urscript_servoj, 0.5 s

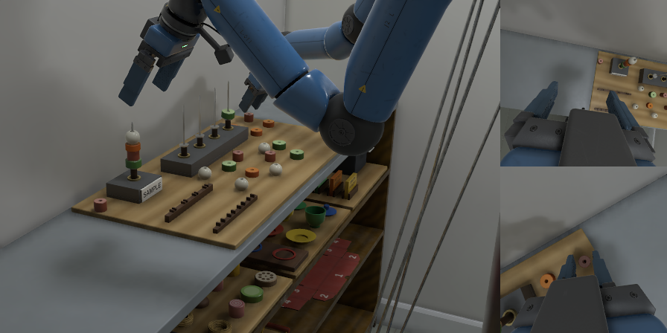R joints 47 30 47 12 -43 -21, 542 -657 59, 48 -30 -82, -53 -85 0, 34. L joints -12 13 122 0 -105 0, 549 118 308, 49 -10 -87, -21 -98 0, 94. Torso joints 803. Base. Camera 108 1289 651, 20 -91 -36, -97 -22 2
servoj([0.8126, 0.5262, 0.8129, 0.2075, -0.7563, -0.3623]) # right
rq_move(164) # right
servoj([-0.2069, 0.2275, 2.1341, -0.0021, -1.8371, -0.0040]) # left
rq_move(0) # left
set_torso([0.803])
set_base([0.000, 0.000, 0.0000])

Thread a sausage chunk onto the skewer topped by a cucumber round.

servoj([0.8127, 0.5807, 0.6327, 0.2410, -0.6330, -0.4060]) # right
rq_move(199) # right
set_base([0.000, 0.000, 0.0001])
